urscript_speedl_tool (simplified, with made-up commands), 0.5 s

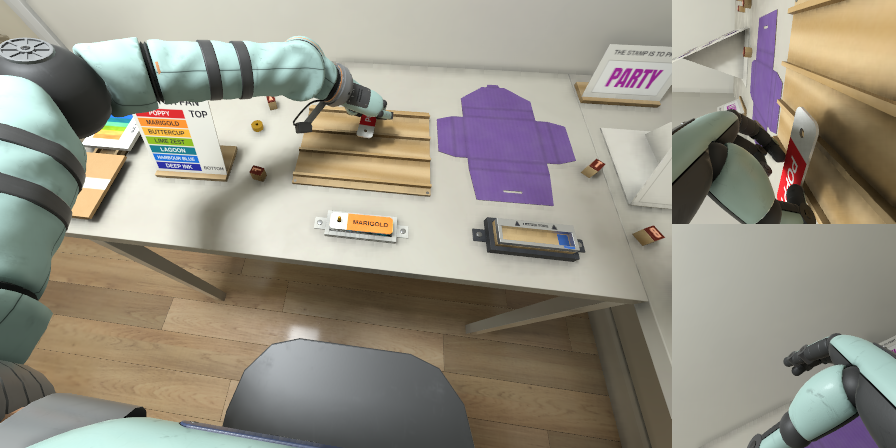R 196 107 282, -62 42 67, 72 -3 69, 81, tips 13 -10 103, 18 89 104, 3 90 105. L 57 418 457, 16 82 55, -97 2 25, 16, tips 14 -19 90, 15 -58 92, 5 -37 58. Base. Camera 459, -3 90 44, 100 3 0

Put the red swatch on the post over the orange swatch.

right: speedl(in_tool([0.001, -0.001, 0.001, 0.00, 0.00, 0.00]), a=5)
right: rq_move(0)
right: set_thumb([0.000, 0.000, 0.000])
right: set_index([0.000, 0.000, 0.000])
right: set_middle([0.000, 0.000, 0.000])
left: speedl(in_tool([0.161, -0.038, -0.120, 0.72, 0.04, 1.00]), a=5)
left: rq_move(212)
left: set_thumb([0.000, 0.000, 0.000])
left: set_index([0.000, 0.000, 0.000])
left: set_middle([0.000, 0.000, 0.000])
set_base([0.000, 0.000, 0.000])
